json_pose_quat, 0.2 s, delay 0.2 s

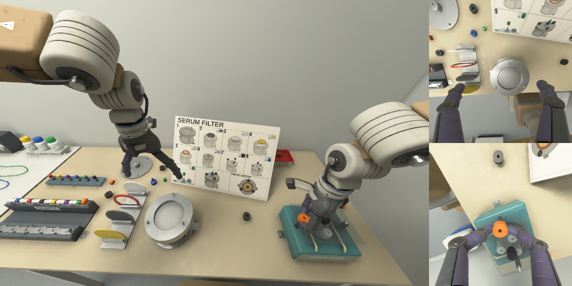R 306 -247 127, 0 0 -100, 92 -40 0, 21, tips 0 -20 145, 0 18 146. L 362 190 230, 0 0 -100, 0 -100 0, 126, tips 0 75 146, 0 -74 147. Base. Camera 109 3 554, 78 3 -63, 4 -100 0
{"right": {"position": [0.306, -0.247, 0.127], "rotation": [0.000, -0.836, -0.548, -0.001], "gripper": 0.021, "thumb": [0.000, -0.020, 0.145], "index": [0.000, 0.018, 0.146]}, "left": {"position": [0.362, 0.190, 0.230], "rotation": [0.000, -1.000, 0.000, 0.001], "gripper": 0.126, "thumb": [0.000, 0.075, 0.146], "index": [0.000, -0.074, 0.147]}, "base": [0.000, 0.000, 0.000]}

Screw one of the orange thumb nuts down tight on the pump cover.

{"right": {"position": [0.307, -0.247, 0.129], "gripper": 0.007, "thumb": [0.000, -0.002, 0.138], "index": [0.000, -0.008, 0.134]}, "left": {"position": [0.363, 0.190, 0.230]}}
